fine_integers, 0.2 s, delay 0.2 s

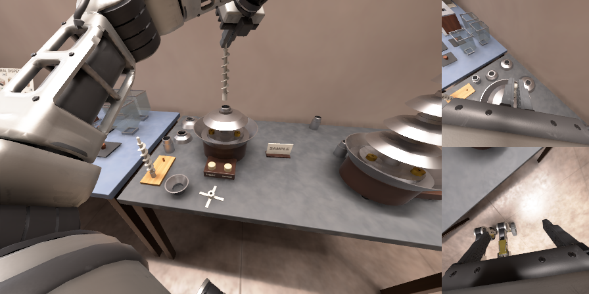R 387 -309 253, 0 0 -100, 0 -100 0, 110. L 605 327 443, 39 66 -64, 86 -51 0, 7. Base. Head 31 38. Camera 114 44 466, 67 41 -61, 52 -85 0
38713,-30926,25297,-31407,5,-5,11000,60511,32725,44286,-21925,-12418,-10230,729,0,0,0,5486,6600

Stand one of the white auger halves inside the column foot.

38700,-30872,25325,-31406,5,-2,11000,61023,32553,43239,-21956,-12392,-10259,0,21,1,-3,5481,6600
